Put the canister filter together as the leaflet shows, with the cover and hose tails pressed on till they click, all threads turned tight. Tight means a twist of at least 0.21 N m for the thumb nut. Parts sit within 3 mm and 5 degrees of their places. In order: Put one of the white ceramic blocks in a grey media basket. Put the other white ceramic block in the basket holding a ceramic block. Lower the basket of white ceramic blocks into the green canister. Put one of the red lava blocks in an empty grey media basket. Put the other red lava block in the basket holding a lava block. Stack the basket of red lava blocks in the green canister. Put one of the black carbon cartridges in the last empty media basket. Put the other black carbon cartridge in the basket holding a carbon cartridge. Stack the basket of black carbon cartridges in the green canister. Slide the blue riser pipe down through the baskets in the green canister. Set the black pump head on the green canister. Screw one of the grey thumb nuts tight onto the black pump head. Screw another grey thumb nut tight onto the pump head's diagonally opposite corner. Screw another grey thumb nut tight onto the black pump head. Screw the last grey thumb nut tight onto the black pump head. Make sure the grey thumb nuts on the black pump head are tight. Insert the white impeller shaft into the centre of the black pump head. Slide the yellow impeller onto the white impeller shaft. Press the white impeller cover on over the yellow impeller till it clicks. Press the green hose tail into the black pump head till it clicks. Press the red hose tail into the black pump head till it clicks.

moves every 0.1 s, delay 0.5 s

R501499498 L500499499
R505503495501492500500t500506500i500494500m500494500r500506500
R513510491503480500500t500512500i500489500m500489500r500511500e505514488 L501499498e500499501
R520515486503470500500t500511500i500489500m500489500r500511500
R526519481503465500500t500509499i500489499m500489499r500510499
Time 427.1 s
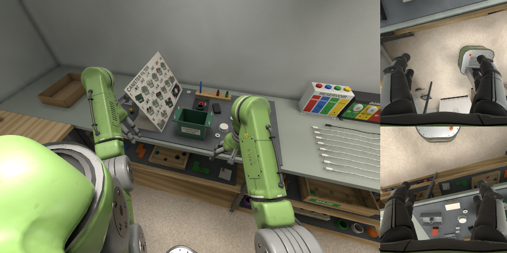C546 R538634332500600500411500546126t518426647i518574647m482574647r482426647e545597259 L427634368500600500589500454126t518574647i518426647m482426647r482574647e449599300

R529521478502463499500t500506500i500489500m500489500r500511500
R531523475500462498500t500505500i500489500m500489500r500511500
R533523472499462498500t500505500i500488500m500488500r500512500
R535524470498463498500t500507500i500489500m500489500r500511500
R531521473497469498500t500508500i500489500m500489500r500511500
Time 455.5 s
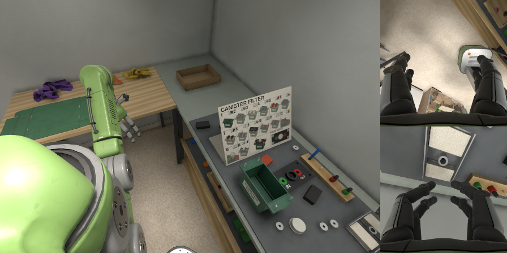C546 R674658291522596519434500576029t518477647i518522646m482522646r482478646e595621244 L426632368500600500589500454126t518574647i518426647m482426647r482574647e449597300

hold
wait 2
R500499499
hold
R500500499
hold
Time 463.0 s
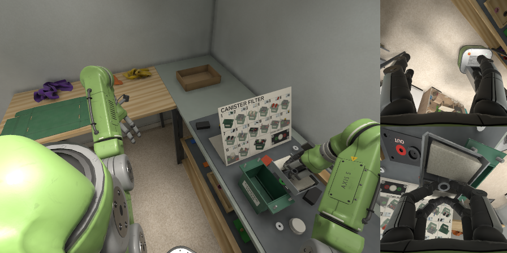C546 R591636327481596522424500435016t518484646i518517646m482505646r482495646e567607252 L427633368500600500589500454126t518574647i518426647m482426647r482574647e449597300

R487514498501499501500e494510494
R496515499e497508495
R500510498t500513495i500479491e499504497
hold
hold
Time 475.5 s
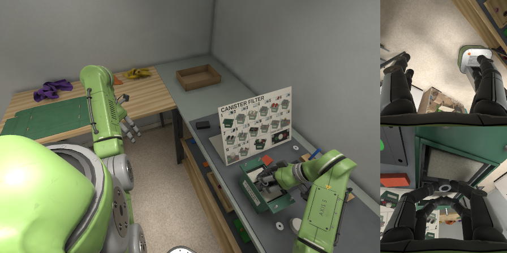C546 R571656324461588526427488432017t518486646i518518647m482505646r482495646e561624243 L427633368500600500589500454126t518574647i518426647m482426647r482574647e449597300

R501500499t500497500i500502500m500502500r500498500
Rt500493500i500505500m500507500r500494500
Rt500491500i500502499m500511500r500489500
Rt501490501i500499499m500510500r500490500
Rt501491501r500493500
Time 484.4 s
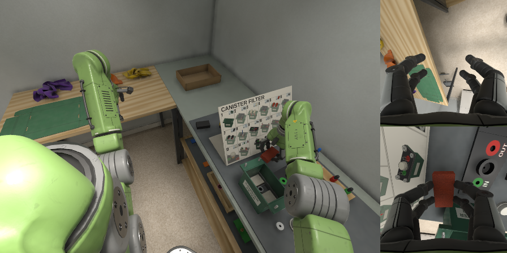C547 R591660359500600500560500420036t519475646i518527646m482526646r482474646e568596285 L421616389489593535505536407076t518549647i518458647m482458647r482542647e448599305

L497488513504518516500t500498500i500501500m500501500r500499500
L498492506503510509500t500494499i500505499m500505499r500495499
Lt500501501i500491502m500491502r500509502
L500499498
L500499498501500500500
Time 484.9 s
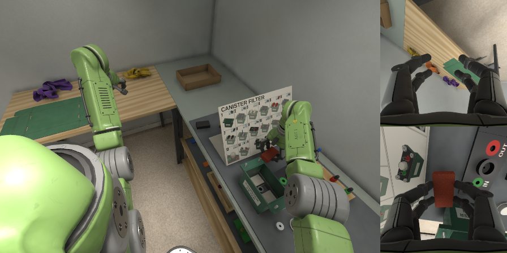C546 R591660359500600500560500420036t519475646i518527646m482526646r482474646e568596285 L417606402482582555444538426052t518536647i518468647m482468647r482532647e447599307

Li500498500m500498500r500502500
hold
hold
hold
L501498498
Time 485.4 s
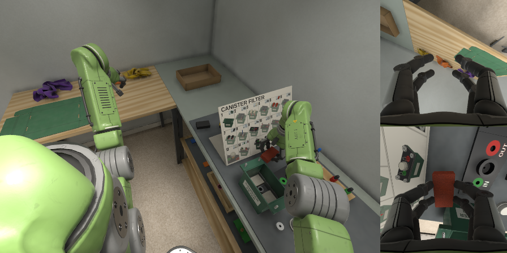C547 R591660359500600500560500420036t519475646i518527646m482526646r482474646e568596285 L416603406481577561427531438043t518530647i518471647m482471647r482529647e447600308

L501498497
L501498497
hold
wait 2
B500501496
B501504488
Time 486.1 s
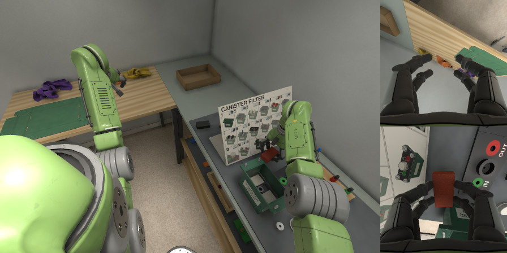C547 R591660359500600500560500420036t519475646i518527646m482526646r482474646e568596285 L416603406481577561427531439046t518531647i518469647m482469647r482531647e447600307

B502507478
B503510469
R500499500 B503512460
B504514452
B505516444
B506519438
B507521432
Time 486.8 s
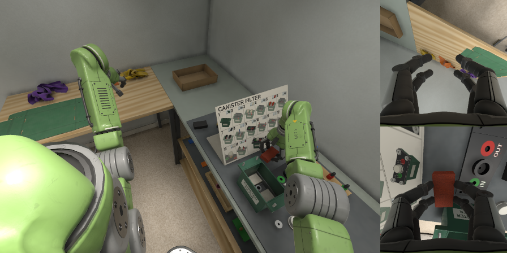C546 R591660359500600500560500420036t519475646i518527646m482526646r482474646e568596285 L416603406481576562427531439046t518531647i518469647m482469647r482531647e447600308

B507522427
B507522423
B508523421
B508524419
B508524419
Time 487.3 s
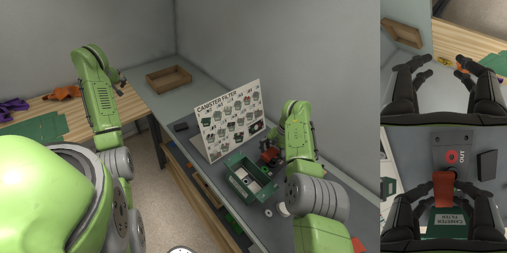C546 R591660359500600500560500420036t519475646i518527646m482526646r482474646e568596285 L416603406481576561427531439046t518531647i518469647m482469647r482531647e447600308

B508524419
R500499498 B508524421
B507523425
B507521428
B507520433
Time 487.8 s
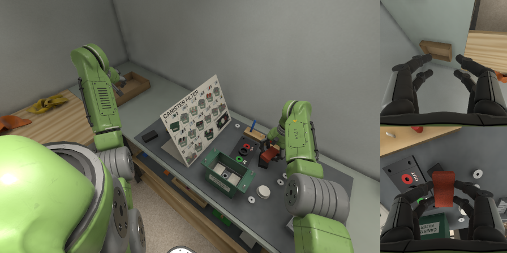C546 R591660359500600500560500420036t519475646i518527646m482526646r482474646e569596285 L416603406481577561427531439046t518531647i518469647m482469647r482531647e447600308

B506518439
B505516446
B504513454
B503511462
B502509471
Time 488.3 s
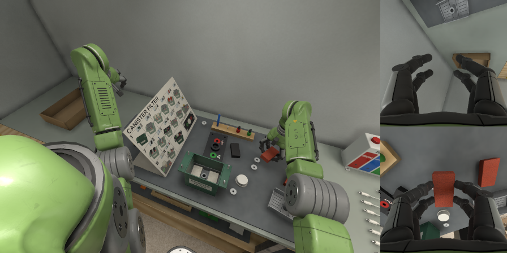C547 R591660359500600500560500420036t519475646i518527646m482526646r482474646e569596285 L416603406481577561427531439046t518531647i518469647m482469647r482531647e447600307

B502507479
B501503489
hold
hold
hold
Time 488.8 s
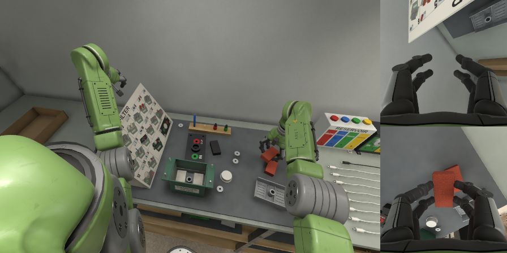C547 R591660358500600500560500420036t519475646i518527646m482526646r482474646e569596284 L416603405481577561427531439046t518531647i518469647m482469647r482531647e447600307

hold
hold
hold
R501498493500512500500
R501497486500524500500
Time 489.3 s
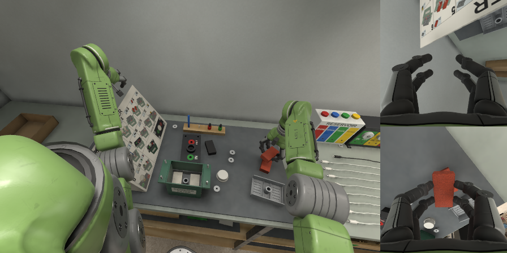C547 R591660359500600500560500420036t519475646i518527646m482526646r482474646e569596284 L416603406481577561427531439046t518531647i518469647m482469647r482531647e447600307

R502496482500531500500
R502497481500534500500
R502498481500536500500
R501499481500536500500
R501500481500536500500
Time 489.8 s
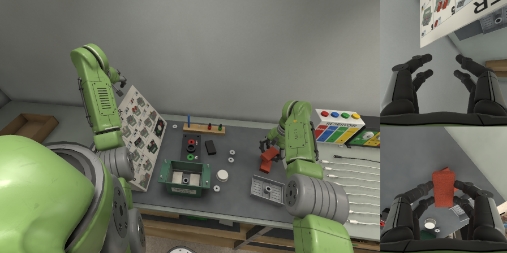C547 R591660358500600500555500416036t519475646i518527646m482526646r482474646e568597284 L416603406481577561427531439046t518531647i518469647m482469647r482531647e447600307

R501501481500536500500
R501502480500536500500
R502502480500536501500
R502503480500536501500
R501503480500536500500
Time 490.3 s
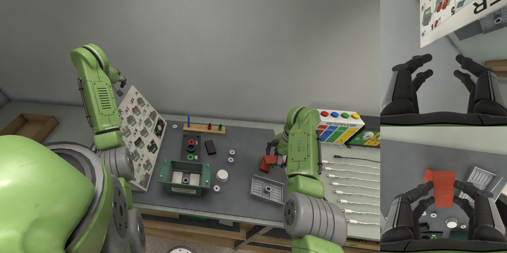C546 R592659349500600500494500400036t519475646i518527646m482526646r482474646e567604276 L416603406481577561427531439046t518531647i518469647m482469647r482531647e447600308

R500503479499536500500
R500503479500537501500
R501503480500536501500
R501503480499536500500
R501503479499536500500
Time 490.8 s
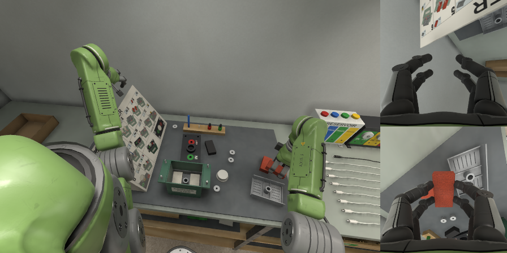C546 R593660339500600501432501426036t519475646i518527646m482526646r482474646e566612267 L416603406481577561427531439046t518531647i518469647m482469647r482531647e447600308

R500504480500535501500
R500504482500531501500
R500504485499525501500
R501502491499514500500
R500500497
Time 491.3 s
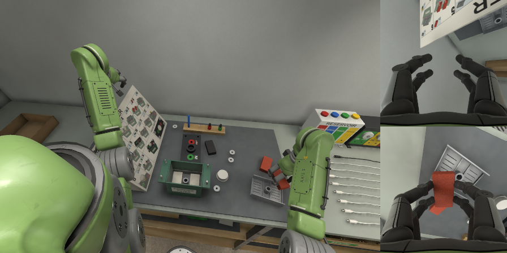C546 R593662328500600501401501486036t519475646i518527646m482526646r482474646e564619258 L416603406481577561427531439046t518531647i518469647m482469647r482531647e447600308

hold
R500499499500500500500
hold
R501500498500500501500t499517495m500474490
R502505497502498505500
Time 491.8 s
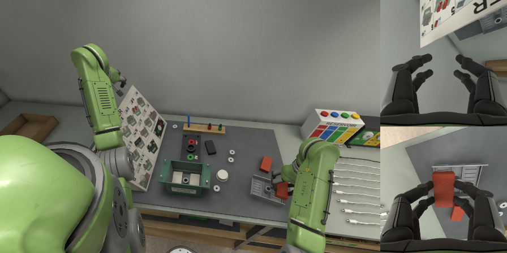C546 R593664320500600501407500535036t519475646i518527646m482526646r482474646e563624253 L416603406481577561427531439046t518531647i518469647m482469647r482531647e447600308

R503511496504497509500
R503516497503498507500
R502517498502499504500
R500515499
R499513499
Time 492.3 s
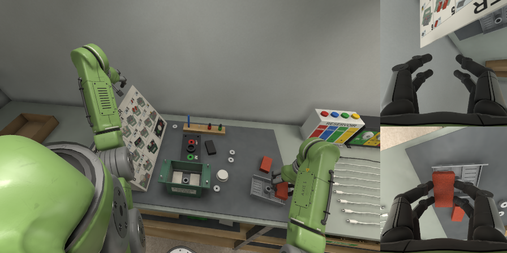C546 R593665320499600501407499536036t518475646i518527646m482526646r482474646e563624252 L416603406481577561427531439046t518531647i518469647m482469647r482531647e447600308

R499511499
R499508499
R499504499
hold
hold
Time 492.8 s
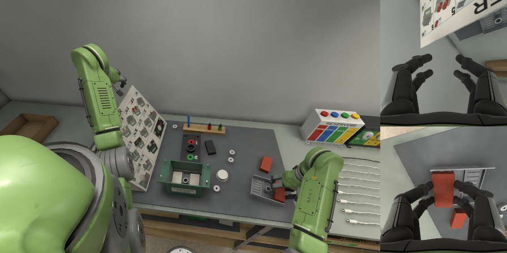C546 R593673320490599504406489533036t518474646i518527646m482526646r482474646e564628251 L416603406481577561427531439046t518531647i518469647m482469647r482531647e447600308

Rt500513496i500481494m500480493r500519494
Rt500504499i500493499m500493499r500507499
Rt500499500i500501500m500501500r500499500
Rt500499500i500501500m500501500r500499500
Rt500499500i500502500m500501500r500499500
Rt500498500m500501500r500499500
Ri500501500
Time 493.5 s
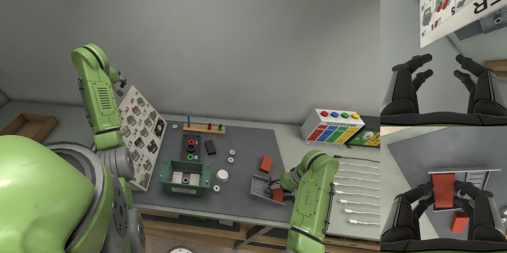C546 R593676320490599504406489533036t518474646i518527646m482526646r482474646e564630250 L416603406481577561427531439046t518531647i518469647m482469647r482531647e447600308

hold
R500498499m500501500r500499500
R500491499
R500482499
R500472499
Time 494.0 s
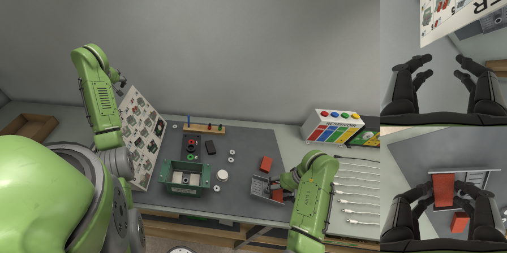C546 R593676320490599504406489533041t518472647i518529647m482529647r482472647e564630250 L416603406481577561427531439046t518531647i518469647m482469647r482531647e447600308

R500467501t500497500i500502500m500503500r500497500
R501471515499504499500t500494500i500506500m500506500r500494500
R502480532498509498500r500494500
R503490548497511497500
R503497558497510496500
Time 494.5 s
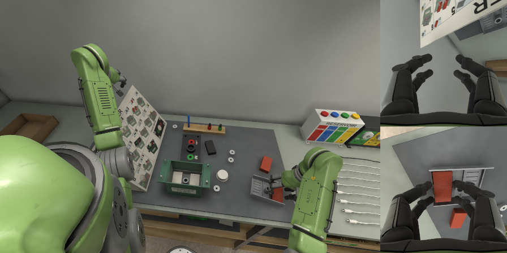C546 R593671320490599505406489533043t518471647i518530647m482530647r482471647e564628250 L416603406481577561427531439046t518531647i518469647m482469647r482531647e447600308

R502499561499507496500
R502499558500504496500
R502499545500502496500
R501498531
R501499515
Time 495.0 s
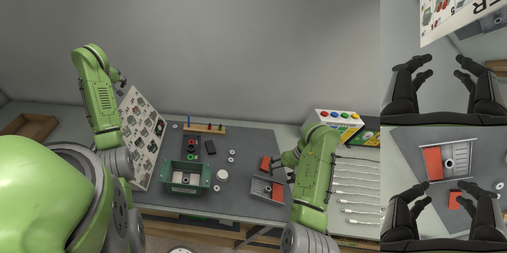C546 R594660336494600502411494545054t518465647i518535646m482535647r482465647e568620264 L416603406481576561427531439046t518531647i518469647m482469647r482531647e447600308

hold
hold
hold
hold
hold
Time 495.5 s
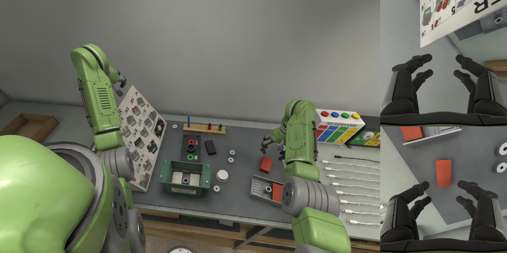C547 R594660360499600499413500549054t518465647i518535646m482535647r482464647e571604287 L416603405481577561427531439046t518531647i518469647m482469647r482531647e447600307

R497507494500499499500
R495516489
R494521487
R495520488
R497518491
R498515494
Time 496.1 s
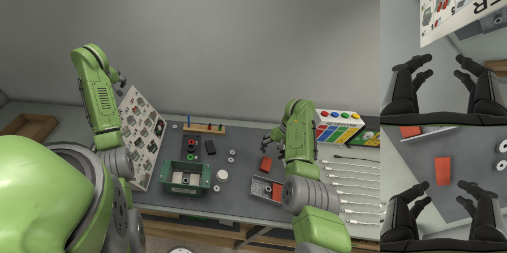C547 R595660361499600500413500549054t518465647i518535646m482535647r482464647e571604288 L416603406481577561427531439046t518531647i518469647m482469647r482531647e447600307

R499513496
R500512498
R501511499
R500510498
R500506498501500500500
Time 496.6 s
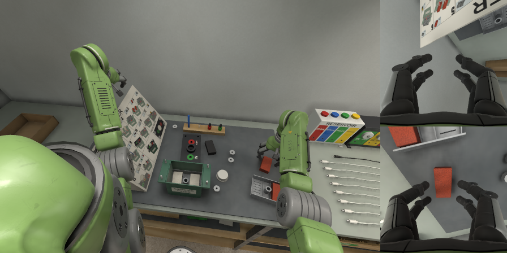C546 R592670356500600500413500549054t518465647i518535646m482535647r482464647e568612283 L416603406481577561427531439046t518531647i518469647m482469647r482531647e447600308

hold
hold
hold
hold
R500498498
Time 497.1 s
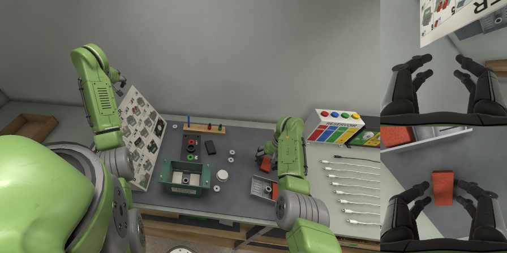C547 R592677356500600500413500549054t518465647i518535646m482535647r482464647e568614282 L416603406481577561427531439046t518531647i518469647m482469647r482531647e447600307

hold
hold
R501499498499500500500
Rt500505500i500495500m500495500r500505500
hold
Rt500505500i500495500m500495500r500505500
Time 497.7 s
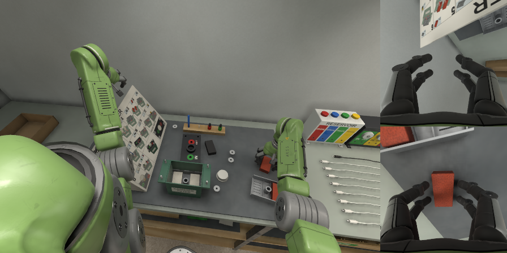C547 R592678355500600500413500549054t518465647i518535646m482535647r482464647e568614281 L416603406481577561427531439046t518531647i518469647m482469647r482531647e447600307

Rt500505500i500495500m500494500r500505500
Rt500505500i500495500m500494500r500505500
Rt500505500i500495500m500494500r500505500
Rt500501500i500499500m500499500r500505500
Rt500506498i500491498m500490497r500509498
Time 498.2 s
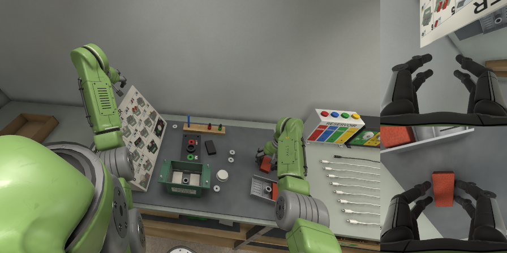C547 R592677355500600499413501549047t518469647i518532647m482532647r482468647e568614282 L416603406481577561427531439046t518531647i518469647m482469647r482531647e447600307

Rt500513496i500481494m500481494r500518494
Rt500518494i500473491m500473490r500525491
R500499499i500475491r500525491
hold
hold
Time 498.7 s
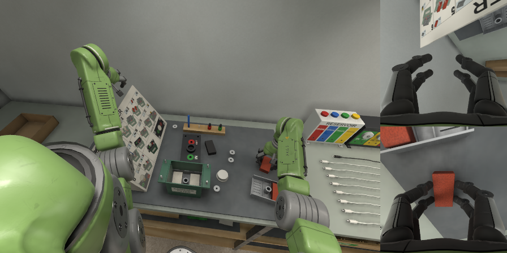C546 R592677355500600499413501549039t518473647i518528647m482528647r482473647e568614282 L416603406481577561427531439046t518531647i518469647m482469647r482531647e447600307

R500492498
R500483499
R500473499
R499467498
R496468492
R491474483
R482487469499498500500
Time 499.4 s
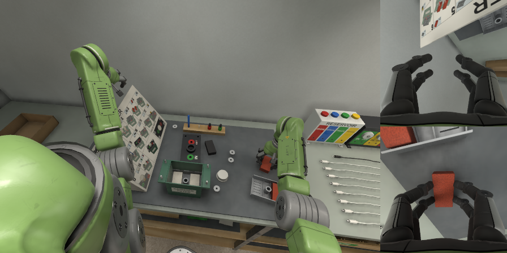C547 R592676355501600499413501549036t518474646i518526646m482526646r482474646e568614282 L416603406481577561427531439046t518531647i518469647m482469647r482531647e447600307

R473500456499495500500
R470507450500493500500
R472507452500492501500
R477506462499491501500
R484505474498492500500
